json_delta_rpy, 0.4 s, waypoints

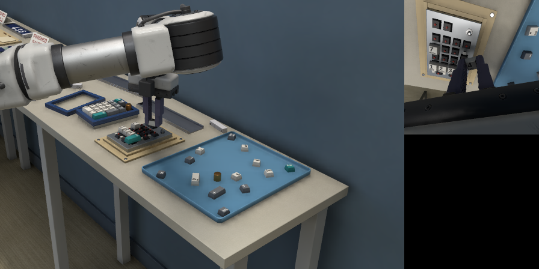R 654 222 75, -1 0 -100, 64 -77 -1, 17. Base. Camera 225 -798 593, 43 78 -45, 88 -47 3

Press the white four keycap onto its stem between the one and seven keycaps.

{"arm": {"position": {"x": -36.9, "y": 59.1, "z": -14.4}, "rotation": {"roll": -0.4, "pitch": 0.0, "yaw": -24.9}, "grip": 0.13}, "base": {"forward": -0.6, "left": -0.1, "turn_left": 0.0}}
